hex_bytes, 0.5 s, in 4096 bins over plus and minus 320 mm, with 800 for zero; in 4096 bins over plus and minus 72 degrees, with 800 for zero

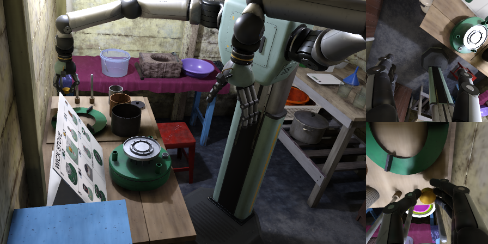R -439 736 1372, 0 100 0, -96 0 -26, 24, tips 0 -21 144, 23 14 145, 0 21 147, -23 22 147. L 199 441 831, 0 100 0, -70 0 72, 126, tips 0 76 145, 23 -74 147, 0 -74 147, -23 -74 147. Base. Camera 846, 7 52 85, 99 -14 0

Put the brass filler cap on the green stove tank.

80080171E800800800ECF8008008008008008008008008008008008008017FC719800800800000800800800800800800800800800800800800800800800
